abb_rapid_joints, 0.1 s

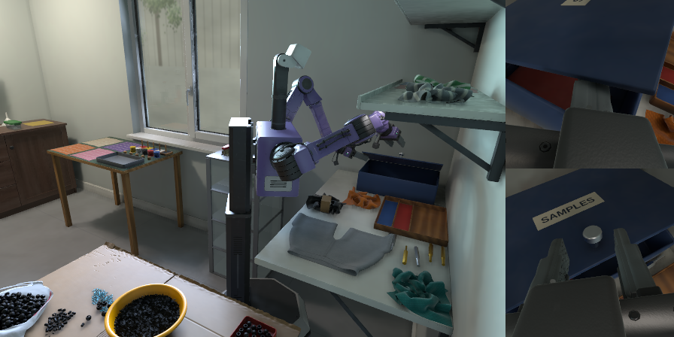R joints 117 -7 70 62 71 50 -153, 655 178 282, 71 38 -59, 58 -79 18, 47. L joints 156 24 -10 132 165 -52 -173, 556 293 170, 92 -17 -34, -18 -98 0, 0. Torso joints 691. Base. Camera -72 -1282 651, 1 94 -33, 100 -1 2
T_ROB_R: MoveAbsJ [116.8,-6.5,69.6,62.2,70.8,49.8,-152.6], vmax, fine, tool0;
T_ROB_R: g_MoveTo 47.2;
T_ROB_L: MoveAbsJ [156.0,24.3,-9.6,131.8,164.6,-52.1,-173.1], vmax, fine, tool0;
T_ROB_L: g_MoveTo 0.0;
Set_torso [691.0];
Set_base [0.0,0.0,0.0];

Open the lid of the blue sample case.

T_ROB_R: MoveAbsJ [116.9,-6.4,69.6,62.4,70.9,49.8,-152.6], vmax, fine, tool0;
T_ROB_L: MoveAbsJ [160.2,19.6,-11.6,131.1,162.1,-48.5,-167.4], vmax, fine, tool0;
T_ROB_L: g_MoveTo 0.5;
